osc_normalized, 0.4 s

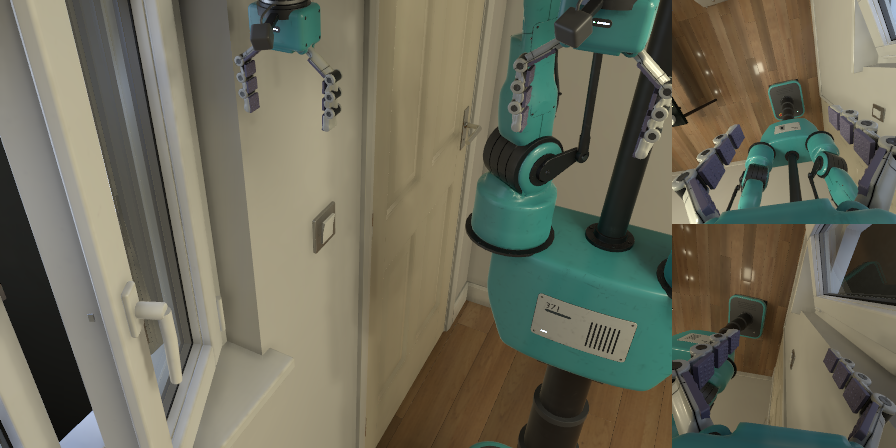R 406 -438 1589, 0 0 -100, 0 -100 0, 116. L 428 -50 1660, 0 0 -100, 0 -100 0, 116. Camera 1104 23 1989, -72 -40 -57, -48 88 -1

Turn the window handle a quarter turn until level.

[0.273, 0.110, -0.224, -0.093, -0.194, -0.130, -0.49, 0.001, 0.004, 0.004, 0.000, 0.000, 0.000, -1.00]
